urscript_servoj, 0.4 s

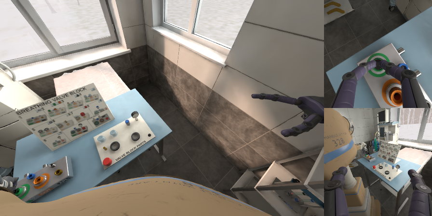R joints 21 78 -8 100 -70 66 132, 300 -304 470, -1 98 -19, 99 -2 -12, 126, tips 0 -74 146, 0 74 147. L joints -22 9 63 97 -8 -71 141, 46 700 99, -8 50 -86, 99 16 0, 5, tips 0 11 146, 0 -10 146. Torso joints 755. Base. Camera 87 4 728, 62 4 -78, 7 -100 0
servoj([0.3605, 1.3621, -0.1455, 1.7429, -1.2183, 1.1508, 2.3027]) # right
rq_move(0) # right
set_thumb([0.000, -0.074, 0.146]) # right
set_index([0.000, 0.074, 0.147]) # right
servoj([-0.3757, 0.1525, 1.1056, 1.6989, -0.1475, -1.2382, 2.4693]) # left
rq_move(245) # left
set_thumb([0.000, 0.011, 0.146]) # left
set_index([0.000, -0.010, 0.146]) # left
set_torso([0.755])
set_base([0.000, 0.000, 0.0000])

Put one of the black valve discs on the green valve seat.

servoj([-0.3824, 0.1555, 1.0830, 1.6721, -0.1254, -1.2105, 2.4724]) # left
rq_move(255) # left
set_thumb([0.000, 0.004, 0.142]) # left
set_index([0.000, 0.001, 0.140]) # left
